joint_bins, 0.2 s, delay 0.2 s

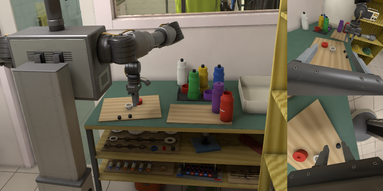R joints 89 26 -118 119 -65 -14 92, 406 -193 102, 0 0 -100, -100 3 0, 37. L joints 69 53 -116 108 15 21 -121, 470 121 200, 18 -97 -18, -98 -19 0, 96. Torso joints 924. Base. Camera -1033 -645 830, 88 25 -41, 24 -97 -7

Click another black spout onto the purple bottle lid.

126 110 125 124 132 127 100 85 129 128 128 129 127 127 128 222 126 128 128 128
